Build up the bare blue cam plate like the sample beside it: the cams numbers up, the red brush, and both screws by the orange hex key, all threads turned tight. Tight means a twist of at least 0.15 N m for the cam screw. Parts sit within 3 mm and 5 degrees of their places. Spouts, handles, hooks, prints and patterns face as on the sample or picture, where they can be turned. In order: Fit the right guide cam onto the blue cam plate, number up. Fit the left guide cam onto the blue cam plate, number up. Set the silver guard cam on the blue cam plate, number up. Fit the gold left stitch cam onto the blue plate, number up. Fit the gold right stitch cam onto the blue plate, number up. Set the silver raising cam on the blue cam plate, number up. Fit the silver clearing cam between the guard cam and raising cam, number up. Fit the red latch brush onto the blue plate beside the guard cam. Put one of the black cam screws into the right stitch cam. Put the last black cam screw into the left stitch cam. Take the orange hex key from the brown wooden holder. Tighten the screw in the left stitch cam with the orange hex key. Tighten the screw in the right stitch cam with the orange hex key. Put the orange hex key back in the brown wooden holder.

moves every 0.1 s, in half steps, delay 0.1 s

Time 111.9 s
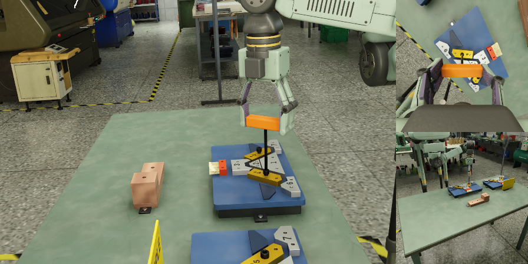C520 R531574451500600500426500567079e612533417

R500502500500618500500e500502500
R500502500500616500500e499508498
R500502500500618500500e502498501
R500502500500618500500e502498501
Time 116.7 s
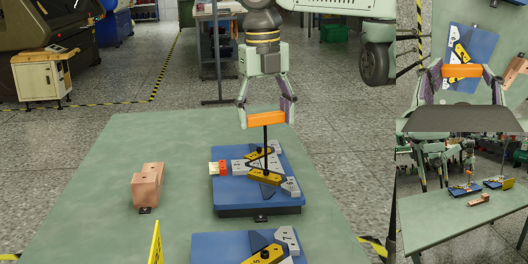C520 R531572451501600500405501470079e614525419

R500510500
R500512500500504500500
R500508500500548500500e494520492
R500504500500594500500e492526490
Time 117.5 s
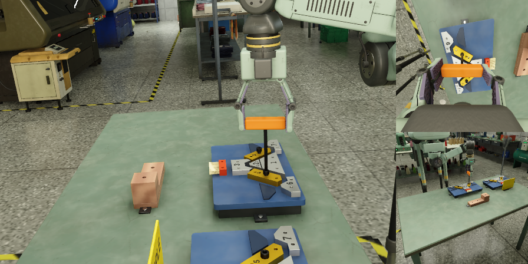C520 R531574451500600500404500529079e612533416

R500502500500618500500e500502500
R500502500501618498500e502496501
R500502500501618498500e500498500
R500502500500616500500e502498501
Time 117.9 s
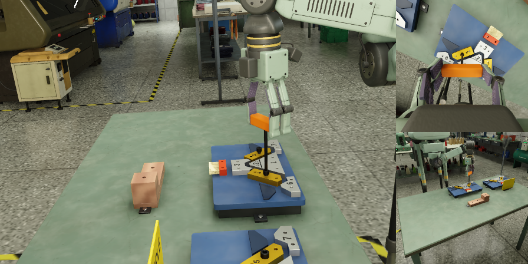C520 R531574451500600500464500593079e612533417

R500502500500618500500e499508498
R500502500500620500500e500502500
R500502500500618500500e502498501
R500502500500616500500e500502500
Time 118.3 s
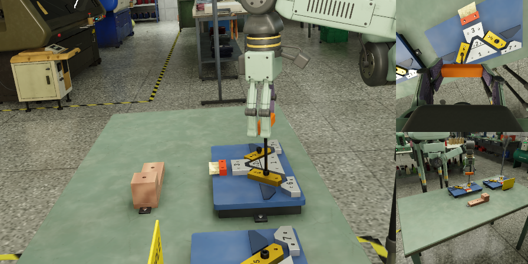C520 R531574451500600500550500587079e612533416

R500502500500616500500e502498501
R500502500501616498500e501502498
R500502500500618500500e502496501
R500502500500618500500e502500501
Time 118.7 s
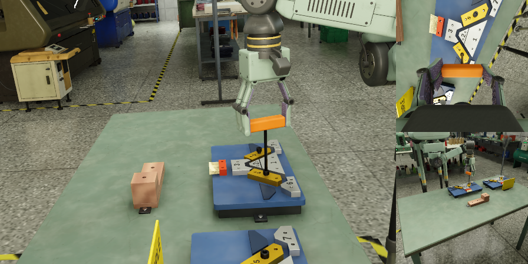C520 R531574451500600500599500517079e612533416

R500502500500618500500e502500501
R500502500501618498500e499506498
R501502498502618499500e499504498
R501502498502620501500e502498501
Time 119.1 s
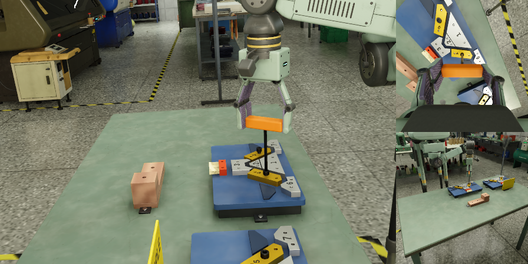C520 R531574451500600500576500435079e612533416

R500502500500618500500e498504499
R500502500500608500500e489522495
R500502500500566500500
R500502500500526500500
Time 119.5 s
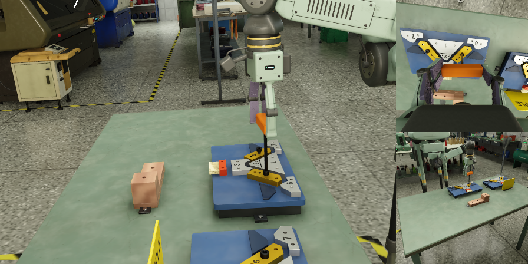C520 R531574451500600500499500400079e611535416

hold
hold
R500490500500492500500
R500480500500480500500
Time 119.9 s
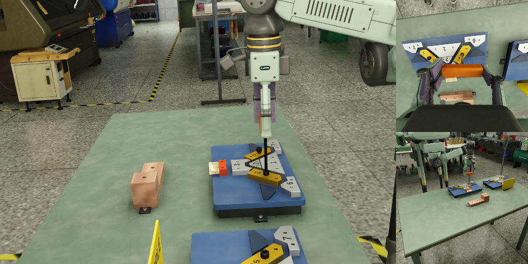C520 R531574451500600500487500401079e611537415

R500484500500444500500e508464510
R500494500498406499500e517450515
R500498500500390500500e520448518
R500498500500384500500
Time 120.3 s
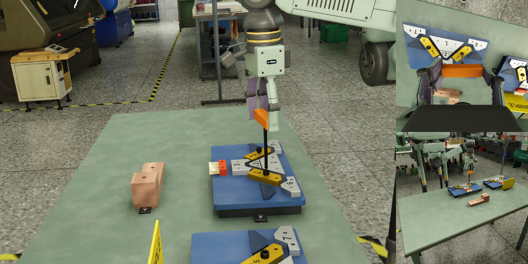C520 R531572451500600500527500404079e612530417

R500498500500388500500e508480508
R500500500500388500500e502500501
R500500500500388500500e502498501
R500500500498386499500e501502498
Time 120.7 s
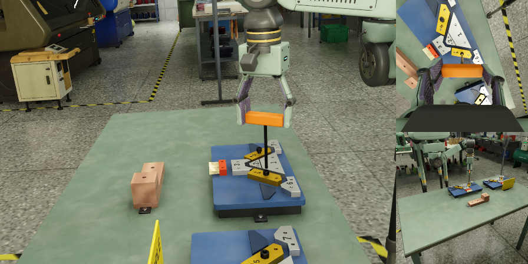C520 R531572451500600501591500458079e615525420

R500500500498384499500e499506498
R500500500500384500500e500500500
R500500500500388500500e500500500
R500500500500384500500e501494502
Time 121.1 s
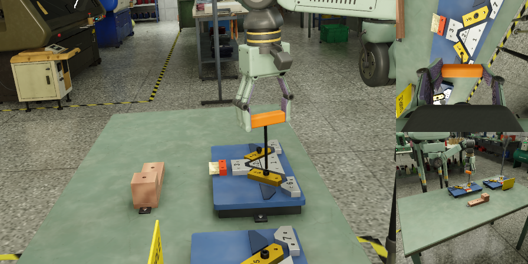C520 R531572451500600500591500542079e615525419

R500500500500386500500e498502499
R500498500498388499500e497506497
R500500500498384499500e498498501
R498500499500386500500e498500499
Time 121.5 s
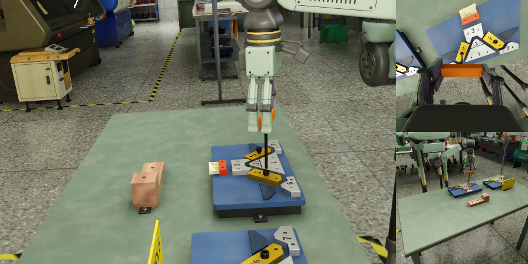C520 R531572451500600500526500596079e614525419

R500500500500386500500e502496501
R500500500500384500500e500500500
R500500500500386500500e497508497
R500500500500386500500e500500500
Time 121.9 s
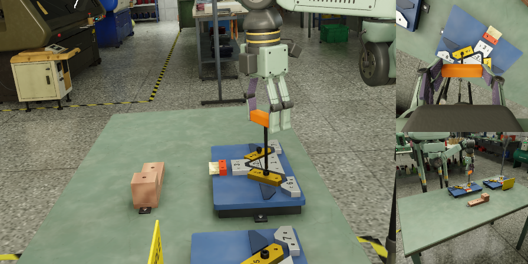C520 R531572451500600500444500583079e614524420

R500500500498386499500e500500500
R500498500498386499500e502498501
R500498500500388500500e502498501
R500500500500392500500e502498501
